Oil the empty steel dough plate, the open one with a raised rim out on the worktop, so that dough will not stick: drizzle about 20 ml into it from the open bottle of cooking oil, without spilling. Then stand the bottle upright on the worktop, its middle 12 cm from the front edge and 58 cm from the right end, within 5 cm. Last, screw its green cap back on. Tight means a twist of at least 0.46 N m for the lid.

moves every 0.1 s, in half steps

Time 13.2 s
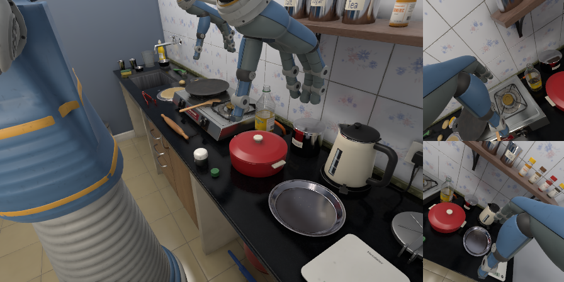C534 R526561376500600500587500549153t526483696i537667699m507668700r478668694e440409379 L497566529500600500413500451154t526517696i537333698m507332700r478331694e398419484

R496496502 L496498502
L496498502
Ri501500500m501500500r500484502
Ri503500500m502500500r500434490
Ri504500500m503500500r502406454
Rm503500500r504420417
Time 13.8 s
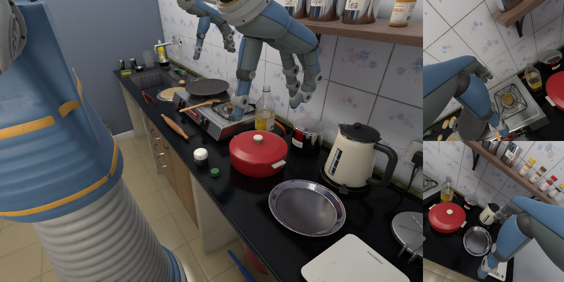C534 R526561376500600500587500549153t526483696i540667699m509668700r479584666e439409379 L497566529500600500413500451154t526517696i537333698m507332700r478331694e399419484

Rr504463426
hold
Rr500500488
Rt500501500i501498501m500499500 Lt500499500i500501500m500501500r500501500
R494502506500502500500t500509502i501487501m500491500 L496502500498498498500t500491502i500509501m500509500r500509500
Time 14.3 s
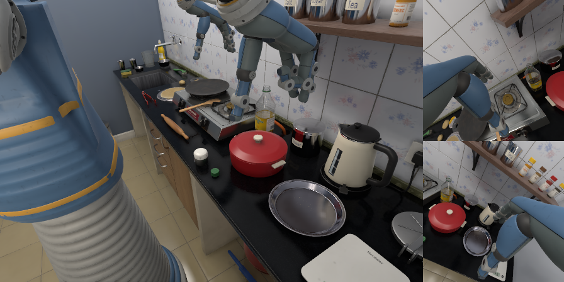C534 R526561376500600500587500549153t526482696i542666699m511667700r481565607e439409379 L497566529500600500413500451154t527516697i537334699m507333700r478332694e399419484

R489512511500504500500t500514502i500485501m500488500 L498508500496498496500t500489502i500513501m500512500r500512500
R478530529500510500500t500514502i500488500m500488500 L500524498491494489500t500484501i500514501m500512500r500512500
R467550546500516500500t500509500i500490499m500488500 L504544498483490481500t500488500i500512500m500512500r500512500
R457570565500524498500t500504500i500489500m500488500e507552603 L508562497476486474500t500490499i500511500m500512500r500512500
R448586579498528498500i500488500m500488500e506558607 L512574497470482470500t500490500i500510500m500512500r500512500
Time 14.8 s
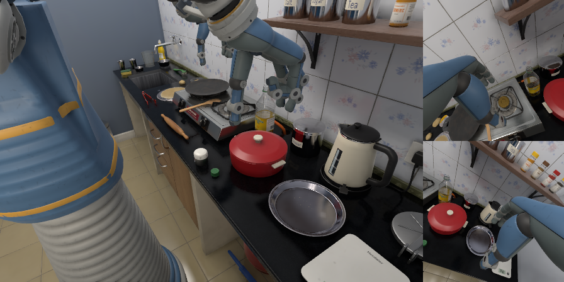C534 R522569383500600501592500540119t527499699i542643700m511647700r481565607e439413389 L498573528509599492416504447116t527496698i537356700m507353699r478353694e398422497

R442596584498532498500t500503498i500487500m500488500e505562603 L515580493468482468500t500495500i500505500m500505500r500505500
R438600586498532500500t500509499i500488500m500488500e503566602 L519582487466480466500t500495500i500503500m500505500r500505500
R440598580500530500500t500511500i500488500m500488500e499568598 L521578485466480466500t500496500i500502500m500501500
R445590574500528500500t500511500i500488500m500488500e500564584 L521572485468482466500t500485500i500508500m500504500
R449584569502526500500t500512500i500488500m500488500e512554561 L521564485470484468500t500496500i500502500m500502500
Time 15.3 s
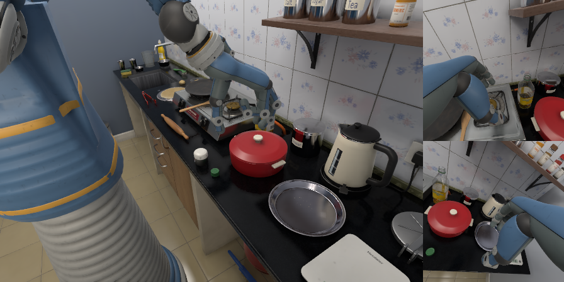C534 R512588399501600499598499520088t527511698i542624700m511628700r481565607e437425410 L504589525532592476424509435096t527484698i537364700m507360700r478359694e394441534

R453580567502526502500t500511500i500489500m500488500e525546538 L523560486472484470500t500503500i500498500m500501500
R453578565502524502500t500511500i500495500m501489500e536542527 L523558484472484470500i500496500
R453580565502524502500t500511500i500497500m501495500e545544521 L527558484472484470500
R453582567502526502500t500511500m500496500e551548522 L527560482472484470500
R453584571502526502500t500511500e556556524 L531560482472482470500t500501500
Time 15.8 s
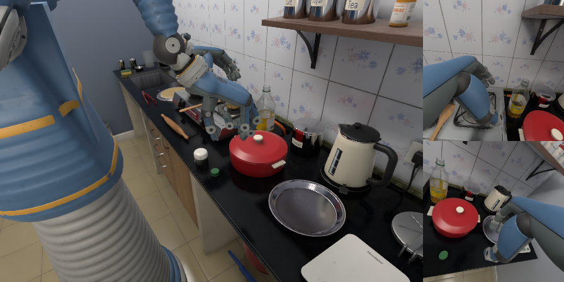C534 R503604413501600499600499503061t527529698i542615700m511616700r481565607e440434418 L510600522551579466434511426103t527490698i537361700m507360700r478359694e391469556

R449590575502528502500t500505499i500496499m500495499r500500498e560566526 L533562480470482468500
R446594578502530502500t500502500i500499500m500499500r501500500e564576531 L538564479468480466500
R442600580502532502500t500505500i500498500m500498500r500500499e570588531 L540566477466480464500
R440602582502532502500t501515498i499494499m500495498r500500496e585598524 L542566477465480461500
R440606578502532502500t500503500i500499500m500500499r499500500e605614511 L544564475465480461500
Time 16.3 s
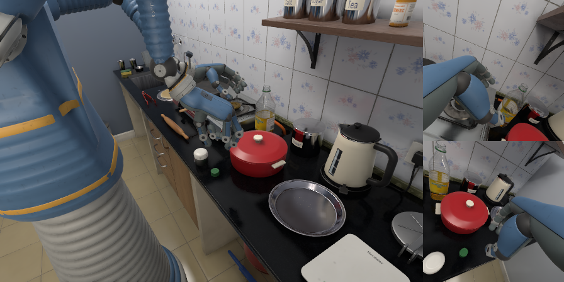C534 R493623429501600499598499482043t527541697i541610699m511610698r482565604e450448424 L519611518571558459446508416104t527490698i537361700m507360700r478359694e391501564

R447610572502530502500t499497500i500503500m500503500r500500502e625630497 L544562475467480462500
R458612555502524502500m500505502e631644485 L544556475468480464500
R469610538502516502500e628648475 L540548477470482468500
R483592519e611630468 L531536480476484474500
R491568507504504502500e591604462 L521524483483488483500
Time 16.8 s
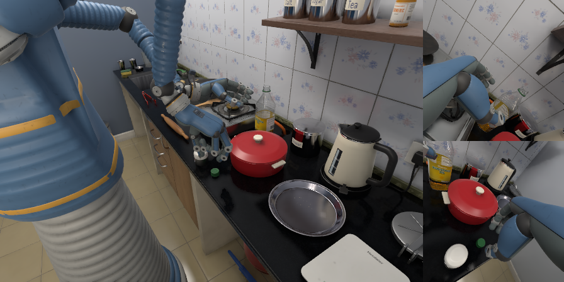C534 R486644439500600498595499469054t526535698i541615699m511615700r482565607e471473424 L528620514585533460457501410104t527490698i537361700m507360700r478359694e394530560

R498538500e563566466 L511512489491492489500
Re538536477
hold
hold
hold
hold
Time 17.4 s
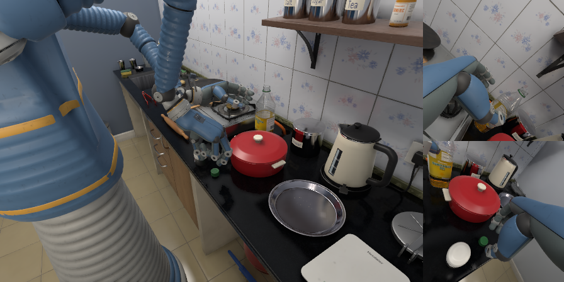C534 R486647439500600499595500468054t526535698i541615699m511615700r482565607e479480420 L529621514587529461459500409104t527490698i537361700m507360700r478359694e395535558

hold
hold
R498496496 L500494496
R498494494 L500492494
hold
hold
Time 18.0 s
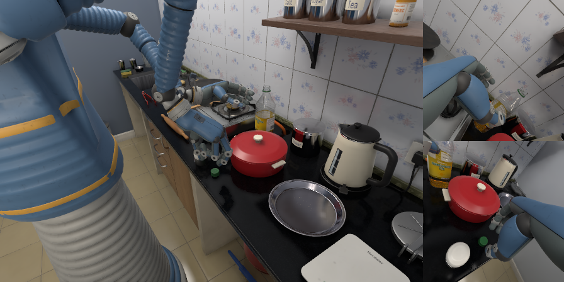C534 R486647439500600500595500468054t526535698i541615699m511615700r482565607e479480420 L529621513587529461459500409104t527490698i537361700m507360700r478359694e395535558

L498496496
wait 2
R502506500e515520491 L504498494
R504518502e525538486 L511500491
R510542505e537564481 L519502487
R514560507e535578484 L525504486
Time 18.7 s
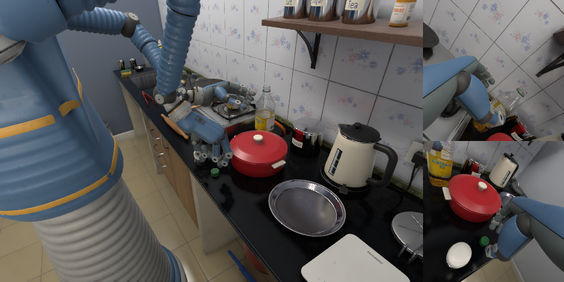C534 R487650439500600499595500468054t526535698i541615699m511615700r482565607e481484419 L531621512587529461459500409104t527490698i537361700m507360700r478359694e396535557

R514572505 L527504484
R510572503 L527506484
R502560500e514570497 L525504486
R500544500e517558491 L521502487
R498530498e519550485
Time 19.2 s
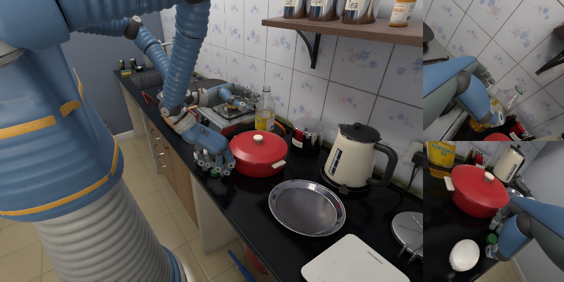C534 R488663440499600499595500468054t526535698i541615699m511615700r482565607e485497418 L536623510587529461459500409104t527490698i537361700m507360700r478359694e400537554

R500520496e524542478
R498512496e517530483
Re511520489
hold
Rt501500501
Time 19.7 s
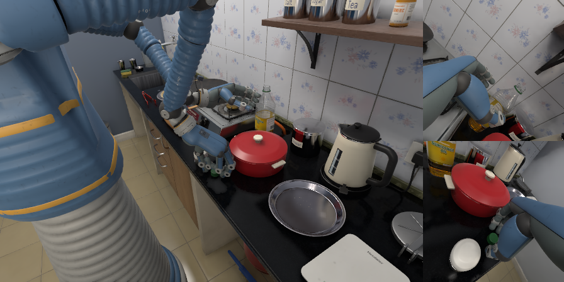C534 R489664440500600500595500468054t526535698i541615699m511615700r482565607e488501415 L537623510587529461459500409104t527490698i537361700m507360700r478359694e400537553

Ri501500501
hold
Rt501500500 L502496496
R498500498 L508498495
R498496498t501506500i500495500m500495500 L517502489
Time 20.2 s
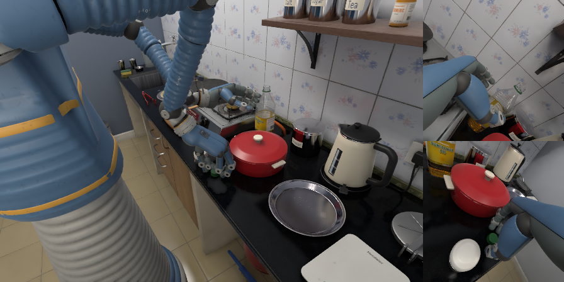C534 R489664440500600500595500468054t526534698i542614700m511615700r482565607e488501415 L538623510587529461459500409104t527490698i537361700m507360700r478359694e401537552

Rt500506500i500494500 L533508482
R498498498i500494500m500494500 L548514473
Rt500505500i500494500m500494500 L558516470
Rt500505500i500494500m500494500 L560518468
Rt500505500i500494500m500494500 L560516468
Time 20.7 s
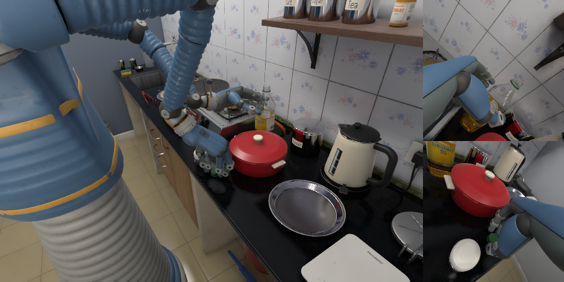C534 R489664440499600500595500468037t527542698i542604700m511605700r482565607e488501415 L547627505587529460458500409104t527490698i537361700m507360700r478359694e407541546

Rt500506500i500494500m500494500 L556514470
R498500498t500506500i500494500m500494500 L546512475
Rt500506500i500494500m500494500 L533508480
Rt500502499i500494499m500499499 L521504487
R498500498t500507498i499497499m500497498
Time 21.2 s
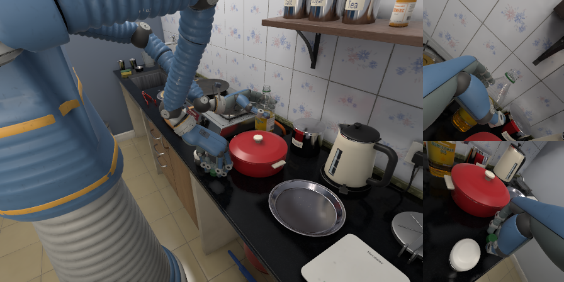C534 R489664440499600500595501468029t527544699i542597700m511600700r482565607e488501415 L556629502587529460459500409104t527490698i537361700m507360700r478359694e412544538

Rt501515496i499495498m500494497r500500496
Rt502524494i498492497m499490496r500500495 Lt500496500i500503500m500504500r500504500
Rt502525493i498490496m499489496r500500495 Li500504500m500505500r500505500
Rr500500495 Lt500496500i500504500m500505500r500505500
Ri498489497r500500495 Lt500496500i500505500m500505500r500505500
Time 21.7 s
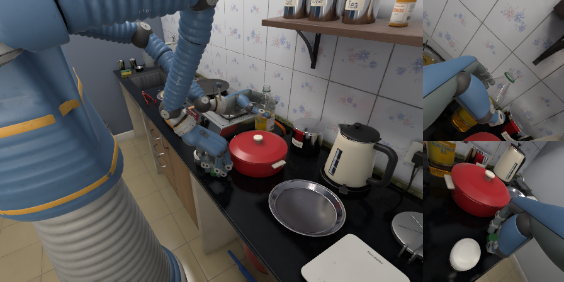C534 R488664440499600500595501468025t527547698i542597699m510599699r482565600e488501415 L556629502587529461459500409096t527487698i537365700m507365700r478364694e413544537

Rt501522494r500501495 Lt500496500i500504500m500505500r500505500
Rr500501496 Lt500496500i500505500m500505500r500505500
Rr500501496 Lt500496500i500505500m500505500r500505500
Rr500501496 Lt499496500i500505500m500505500r500505500
Lt499496500i500505500m500505500r500505500
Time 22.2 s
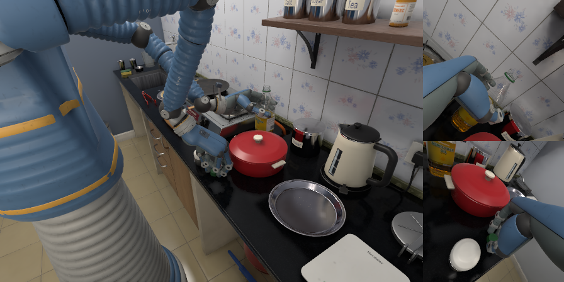C534 R488664440500600500595500468025t527547698i542597700m510599699r482566593e488501415 L556629502587529461459500409083t527481698i537372700m507372700r478371694e413544537

Rr500502497 Lt500496500i500505500m500505500r500505500
Lt500496500i500505500m500505500r500499500
Lt500496500i500505500m500505500r500499500
Lt500501500i500505500m500505500
Li500505500m500505500
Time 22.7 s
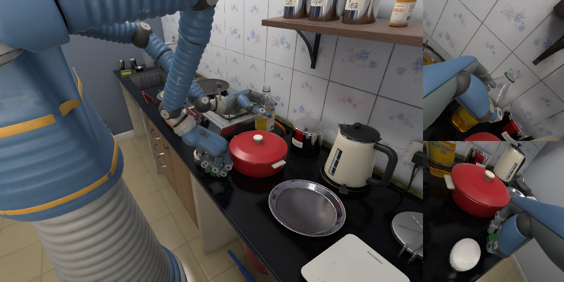C534 R488664440500600500595500468025t527547698i542597700m510599699r482568591e488501415 L556629502587529461459500409072t526478698i537380700m507380700r478372694e413544537

Li500506500m499500500
Li500506500
Li500506500m500499500
Lt500498500i500501500m500501500
Lt501490499i500504499m500503499r500501500
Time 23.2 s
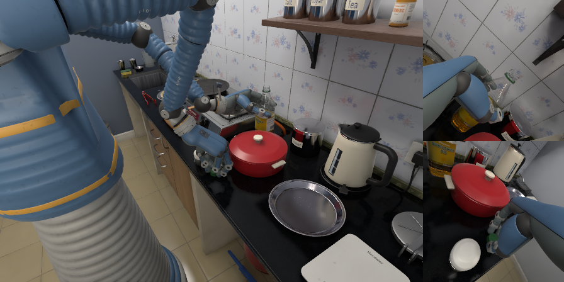C534 R488664440500600500595500468025t527547698i542597700m510599699r482568591e488501415 L556629502587529461459500409070t526479698i537386700m507380700r478372694e413544537

Lt501481498i500508498m500505499r500502500
Lt501477497i500512497m500507498r500503500
hold
Lt501478497i500513498m500508498r500503499
Li500512498r500503499
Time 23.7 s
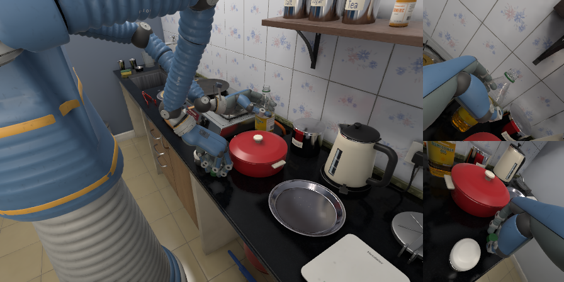C534 R488664440500600500595500468025t527547698i542597700m510599699r482568591e488501415 L556629502587529461459500409063t527474698i537388699m507382699r478374693e413544537

hold
hold
hold
hold
L496496500
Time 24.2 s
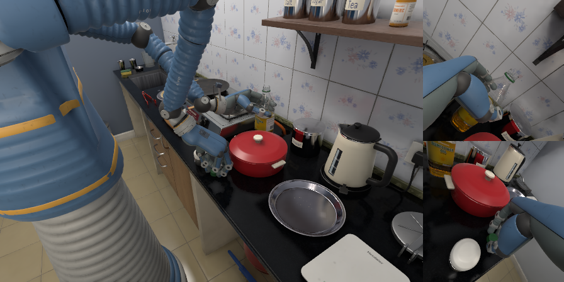C534 R488664440500600500595500468025t527547698i542597700m510599699r482568591e488501415 L556629502587529461459500409063t527474698i537388699m507383699r478375693e413544537

hold
hold
hold
R498484498
R498468498 L498494498
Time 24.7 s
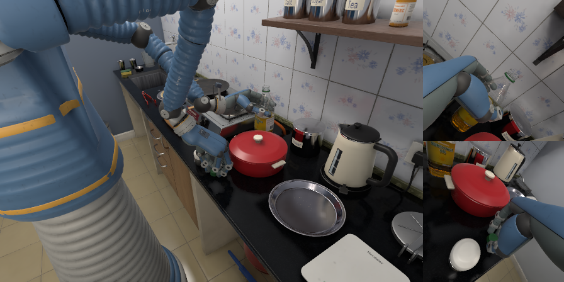C534 R488663440500600500595500468025t527547698i542597700m510599699r482568591e488501415 L556629502587529461459500409063t527474698i537388699m507383699r478375693e413544537

R500434498 L496482498
R500402496 L496466498
R503374492500498500500 L492432499
R503356486500496500500 L490400501e493440536
R510350475498492500500 L488370501
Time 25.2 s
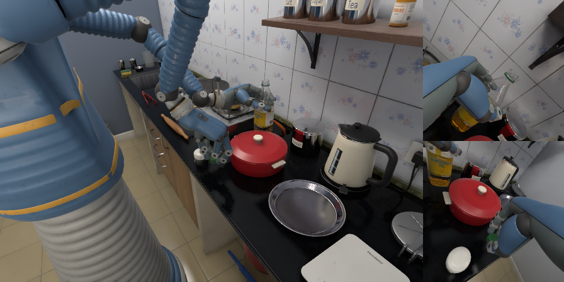C534 R489644439500600500595500470025t527547698i542597700m510599699r482568591e488485412 L555620502588529461460500408063t526474698i537389699m507383699r478375693e412539541

R517350463498486500500e506364422 L486354499
R528358448498480500500 L485348483498504500500
R539366433500472502500 L483354463498504502500
R550380415500466502500 L481378426494506504500
R559390402500460502500 L479404394493506508500
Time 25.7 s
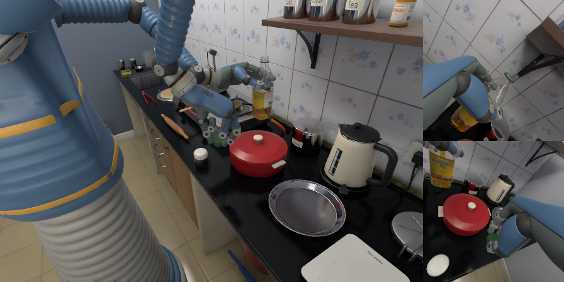C534 R496618429500600500599500486025t527547698i542597700m510599699r482568591e489458394 L551594497587530460459498409063t526474698i537389699m507383699r478375693e410520549

R564406390498456500500 L479440366491508507500
R568418385498454500500 L480464352489508509500e543486455
R571430379498452500500 L481482346489508509500e544502451
R571436379500450500500 L479490346487508509500e546508445
R571438377500450498500 L477492346487508509500
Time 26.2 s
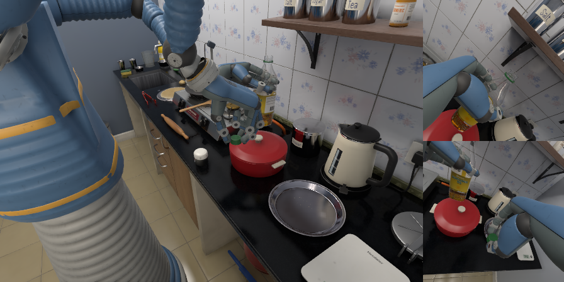C534 R510603407499600500598501519025t527547698i542597700m510599699r482568591e490439357 L548589469583533455456489411063t526474698i537389699m507383699r478375693e417514542

R571438377500450498500e463456287 L477492348487508509500
R571438377498450496500e446464298 L475492348489508509500
R571438379498452496500e433470313 L475492350489508511500
R571438381498452496500e428478332 L474492352489508511500
R573438381496452496500e427488348 L476492354487508511500
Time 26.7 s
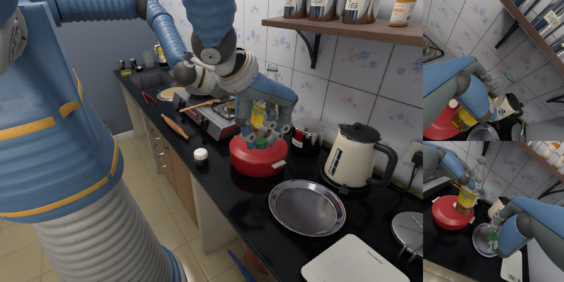C534 R524593386500600501588500548025t526547698i542597700m510599699r482568591e479432315 L544589443579535450454480414063t526474698i537389699m507383699r478374693e426515529

R573438379496452498500e432500361 L476492354487510511500
R573438379496452498500e437514373 L476492354489508511500
R573438379498452498500e446526384 L476490352489510509500
R573438379498450498500e459540395 L476490352489508511500
R573438377498448498500e471552404 L474488352487508511500
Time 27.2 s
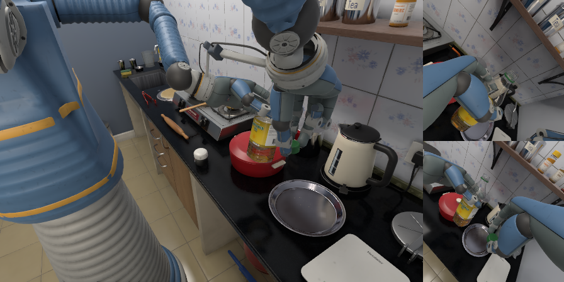C534 R540581363501600501564498577025t526547698i542597700m510599699r482568591e466433288 L540588411574536443451469418063t526474698i537389699m507383699r478374693e434517513

R578436363494446500500e482564409 L474488354487508511500
R574440367496450500500e501572426 L475488350489508511500
R575438375496450500500e518574445 L475490350489508511500
R570440383496454500500t501522494i498488496r500501499e533574462 L476490352487508511500
R566444394496456500500e544572477 L474492354487508513500
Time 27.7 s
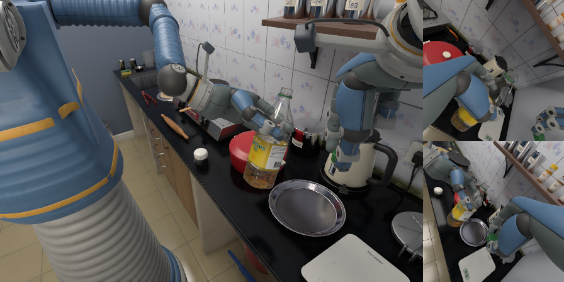C534 R553572339501600500536499593025t526547698i542597700m510599699r482568590e462446271 L537587384569537438451461422063t526474698i537389699m507383699r478374693e440519495

R554450420498466500500e545560489 L476506358483508517500
R536462442498476500500e544544501 L477522366478508521500
R518476469e538530507 L486548393474506528500
Re529518510 L493568423470504532500
R500490500 L501586462469504536500
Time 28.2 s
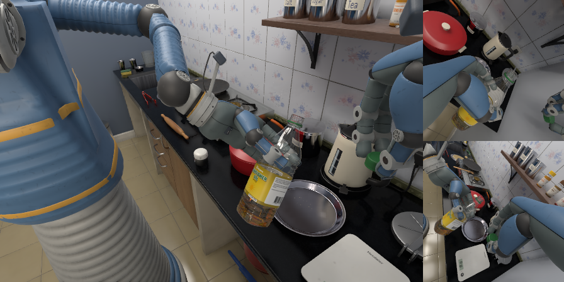C534 R561565327500600501519499598025t526547698i542597700m510599699r481569590e465452268 L534595358560537429456441432063t526474698i537389699m507383699r478374693e442527480

L507596492467502536500
R496494504498500500500 L513600511467502538500
R496496502498498500500 L517602521467502538500
L518604523469502538500e481566507
R496496500500498500500 L520602525469500538500e480564501
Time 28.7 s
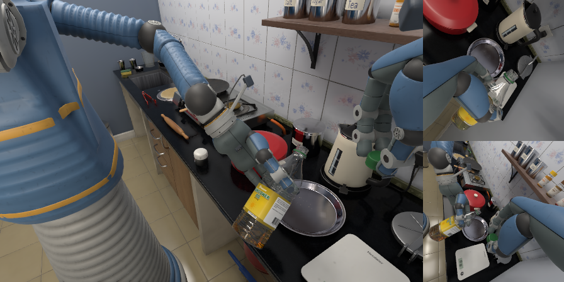C534 R561565327500600499519501598025t526547698i542597700m510599699r481569590e466452269 L537615358550534421472420448063t525474698i537389699m507383699r478374693e439539483

R496496502 L522600530471500540500e481564489
L524596532469498538500e481562481
L524590532471498538500t504479497i499510498m501507499e480562469
L524586532472498534500e479564456
L520568527478498529500
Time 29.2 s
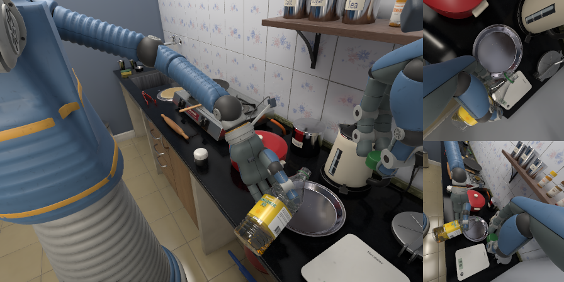C534 R561565327500600500519500598025t526547698i542597700m510599699r481569590e466452269 L542633362542529414494406465062t526474697i537388699m507382699r478374693e435551482

L515550521484498521500
L507526513491498511500
hold
hold
hold
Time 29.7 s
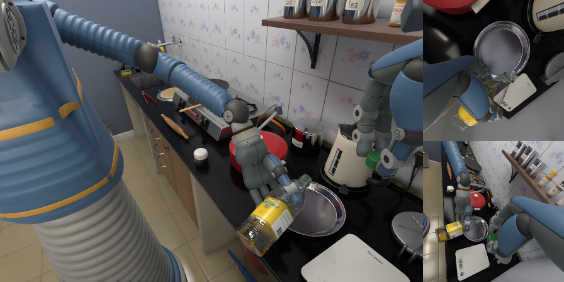C534 R561565327500600500518500598025t526547698i542597700m510599699r481569590e466452269 L543638364540527413500405470062t526474697i537388699m507383699r478374693e433556478

L496496504
hold
hold
hold
R494494502
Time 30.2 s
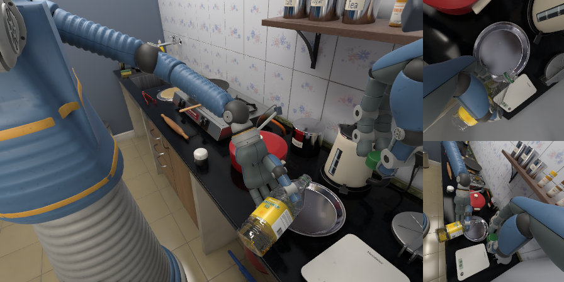C534 R561565327500600500519500598025t526547698i542597700m510599699r481569590e466452269 L544639364541528413500405470062t526474697i537388699m507383699r478374693e433556478

R492494505
hold
R492494505
hold
L494494502498500502500
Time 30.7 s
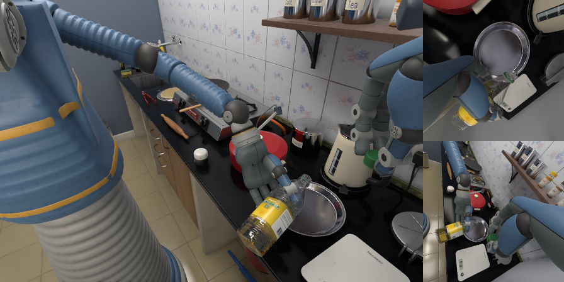C534 R561565328500600500518500598025t526547698i542597700m510599699r481569590e465452269 L544639364541528413500405470062t526474697i537388699m507383699r478374693e433556478

hold
hold
L496494502498500504500
L496494502498500506500
L496496502495500508500
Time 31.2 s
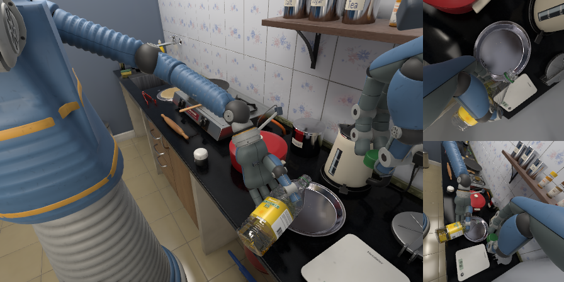C534 R561565328500600500519500598025t526547698i542597700m510599699r481569590e465452269 L543639364540527413501404471062t526474697i537388699m507383699r478374693e432556478

L496498502493500510500
L494500502491500511500
L496498502489500513500
Rt503521494i498487495 L496498502489498513500
L494500500489498513500
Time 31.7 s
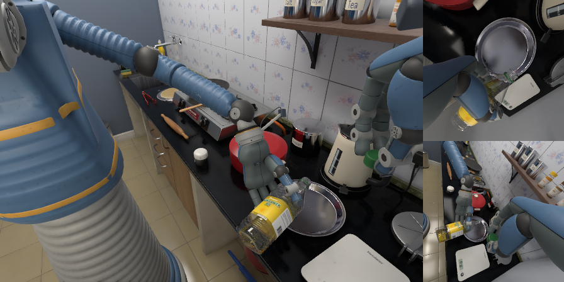C534 R561565328500600500519500598025t526547698i542596699m510599699r481569590e465452269 L543639364538525411509403477062t526474697i537388699m507383699r478374693e432558476

L494496500491498511500t502478497i500512498m500508498
L496494500491500509500
L496490502493500508500
L496488504494500506500
L494488504496500506500
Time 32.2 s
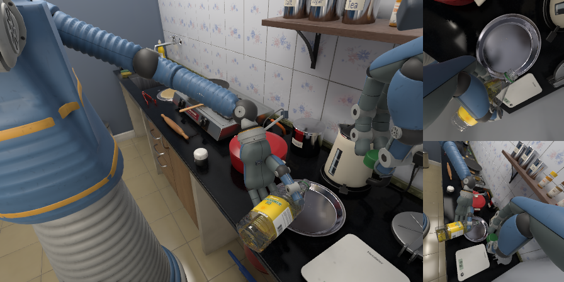C534 R561565328500600500519500598025t526546698i542596699m510599699r481569590e465452269 L543639364537522410514403482062t526474697i537388699m507383699r478374693e431560474

L494486502496500506500
L494488502496500506500
L496488502496500506500
hold
hold
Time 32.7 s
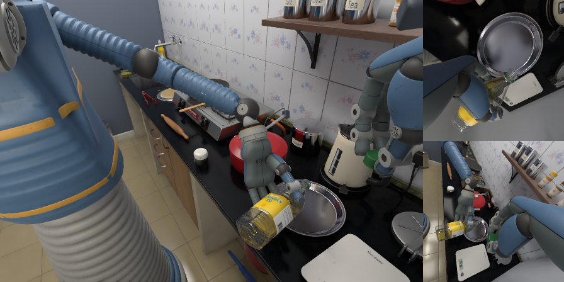C534 R561565328500600500519500598025t526546698i542596699m510599699r481569590e465452269 L543638364536522409517403484062t526473698i537388699m507383699r478374693e431560473

hold
hold
hold
hold
hold
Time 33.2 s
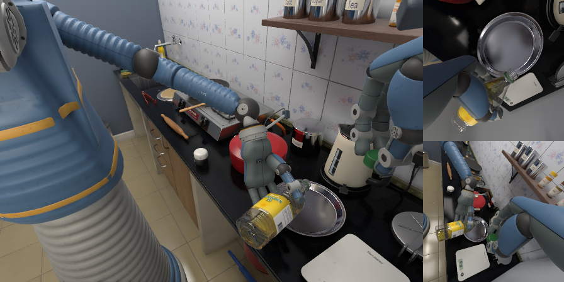C534 R561565328500600500519500598025t526546698i542596699m510599699r481569590e465452269 L543638364536521409518403484062t526473697i537388699m507383699r478374693e431560473

hold
hold
hold
hold
hold
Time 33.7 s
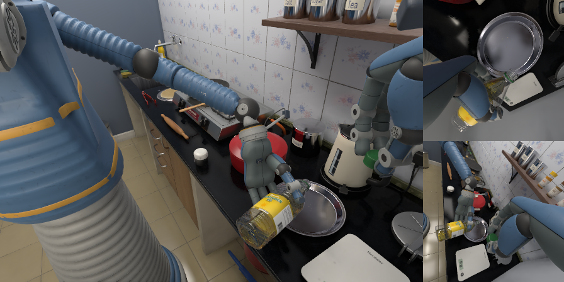C534 R561565328500600500519500598025t526546698i542596699m510599699r481569590e465452269 L543638364536521409517403484062t526473697i537388699m507383699r478374693e431560473

L494492502498500502500
L494490502498500504500
hold
L496490502
hold
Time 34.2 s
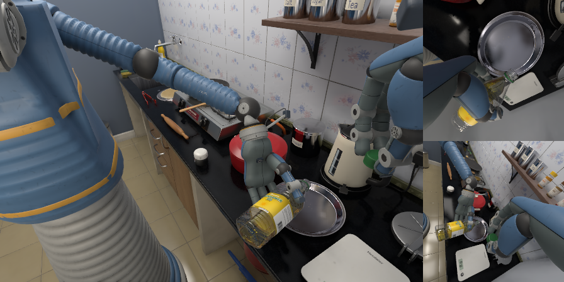C534 R561565328500600500519500598025t526546698i542596699m510599699r481569590e465452269 L543638364536521409519403485062t526473697i537388699m507383699r478374693e431560472

hold
hold
hold
hold
hold
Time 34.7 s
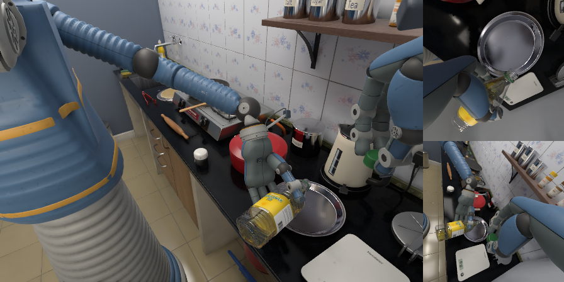C534 R561565328500600500519500598025t526546698i542596699m510599699r481569590e465452269 L543637364536521409519403485062t526473697i537388699m507383699r478374693e431559472

hold
hold
hold
hold
L494492502498500502500
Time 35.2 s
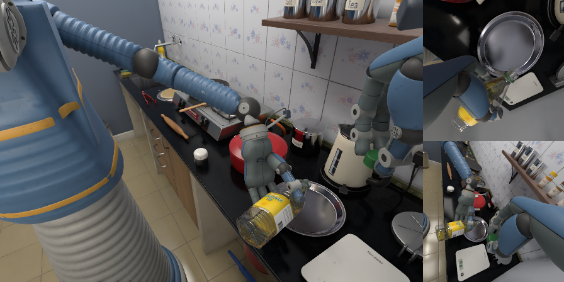C534 R561565328500600500519500598025t526546698i542596699m510599699r481569590e465452269 L543637364536521409519403485062t526473697i537388699m507383699r478374693e431559472

L494490502496500504500
hold
L494490502
hold
hold
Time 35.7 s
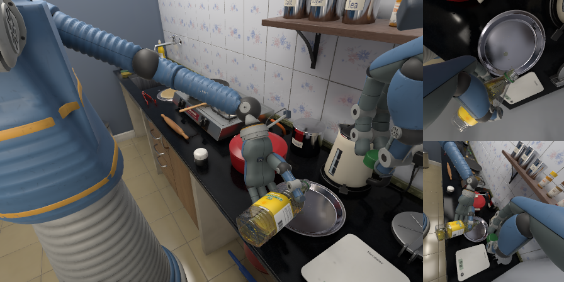C534 R561565328500600500519500598025t526546698i542596699m510599699r481569590e465452269 L543637364536520409520403487062t526473698i537388699m507383699r478374693e431560472

hold
hold
hold
hold
hold
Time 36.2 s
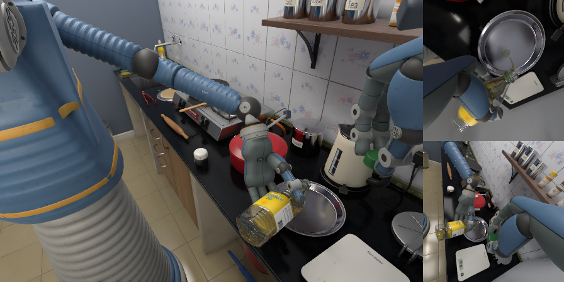C534 R561565328500600500518500598025t526546698i542596699m510599699r481569590e465452269 L543637364536520409520403487062t526473698i537388699m507383699r478374693e431560472

hold
hold
hold
hold
hold
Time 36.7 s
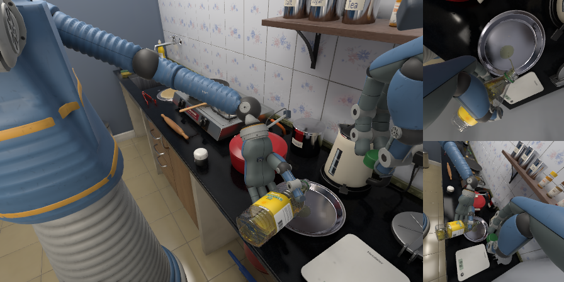C534 R561565328500600500519500598025t526546698i542596699m510599699r481569590e465452269 L543637364536520409520403487062t526473698i537388699m507383699r478374693e431560472

hold
hold
hold
L494492506
hold
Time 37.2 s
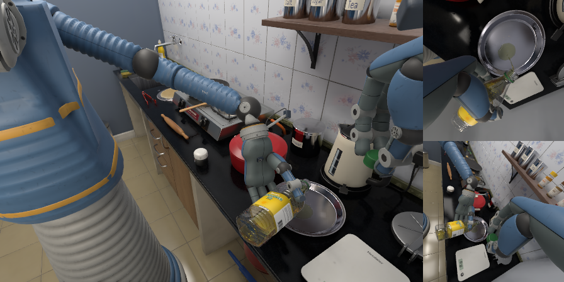C534 R561565328500600500519500598025t526546698i542596699m510599699r481569590e465452269 L543637364536520409520403487062t526473698i537388699m507383699r478374693e431560472

hold
hold
hold
hold
hold
